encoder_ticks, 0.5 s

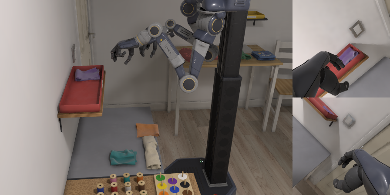R joints 27 -24 8 138 41 -76 -44, 335 -231 324, 25 6 -97, 93 25 26, 40, tips 15 19 124, 24 74 125, 6 74 125, -10 41 66, -21 39 60. L joints 23 26 -29 121 11 -88 7, 505 153 427, 30 -5 -95, -94 16 -31, 40, tips 15 -19 124, 23 -74 126, 6 -75 125, -10 -40 66, -21 -39 59. Torso joints 760. Base. Camera 515 1616 942, -8 -89 -44, -100 9 0
2356,1772,2139,3618,2509,1181,1542,40,15,19,124,24,74,125,6,74,125,-10,41,66,-21,39,60,2304,2339,1713,3429,2177,1049,2124,40,15,-19,124,23,-74,126,6,-75,125,-10,-40,66,-21,-39,59,760,0,0,2048

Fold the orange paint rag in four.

2357,1769,2141,3620,2512,1181,1540,40,15,20,124,24,74,125,6,75,125,-10,41,65,-21,39,60,2337,2186,1695,3485,2130,1129,2063,39,15,-20,124,23,-73,126,6,-74,125,-10,-40,66,-21,-39,59,759,0,0,2048
